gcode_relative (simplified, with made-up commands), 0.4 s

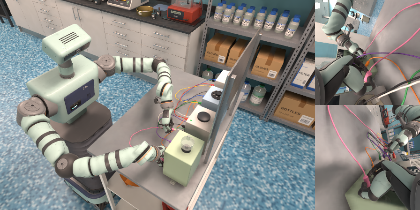R 649 -12 46, 41 8 -91, -20 98 0, 10, tips 16 23 90, 14 55 91, 6 36 57. L 598 128 88, 45 12 -89, -26 97 0, 4, tips 15 -27 91, 15 -48 91, 5 -38 53. Base. Camera 881 -459 864, -39 62 -68, 84 54 1

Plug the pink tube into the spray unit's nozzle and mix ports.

T1 G91 G1 X-14.5 Y-28.4 Z17.8 A-0.1 B-0.4 C-1.1 S11.8
T1 M100 (middle) 0.0 0.0 4.2
T2 G91 G1 X-14.4 Y-26.5 Z24.0 A-0.1 B0.0 C-1.2 S0.0
